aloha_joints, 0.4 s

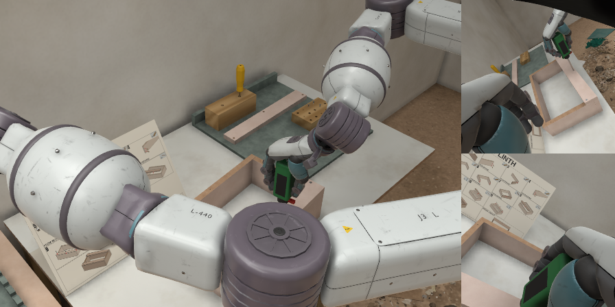R joints 100 20 -101 122 49 -97 118, 537 90 257, 0 2 -100, 97 -24 -1, 34, tips 13 31 152, 34 83 154, 10 88 154. L joints 110 53 -98 56 132 -92 -91, 747 474 408, 1 0 -100, 8 100 0, 51, tips 21 -22 153, 30 -93 155, 6 -93 155. Torso joints 547. Base. Camera 189 902 1078, 40 -66 -63, -85 -52 0
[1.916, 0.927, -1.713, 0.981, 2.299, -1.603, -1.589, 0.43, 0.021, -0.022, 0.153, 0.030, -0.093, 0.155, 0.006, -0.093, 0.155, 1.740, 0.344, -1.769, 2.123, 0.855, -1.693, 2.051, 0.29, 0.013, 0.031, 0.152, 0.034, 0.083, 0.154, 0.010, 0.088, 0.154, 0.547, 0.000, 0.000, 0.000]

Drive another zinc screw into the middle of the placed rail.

[1.918, 0.924, -1.713, 0.975, 2.299, -1.605, -1.590, 0.43, 0.021, -0.022, 0.153, 0.030, -0.093, 0.155, 0.005, -0.093, 0.155, 1.728, 0.339, -1.779, 2.112, 0.852, -1.696, 2.061, 0.17, 0.026, 0.070, 0.138, 0.031, 0.065, 0.148, 0.008, 0.064, 0.146, 0.546, 0.000, 0.000, 0.000]
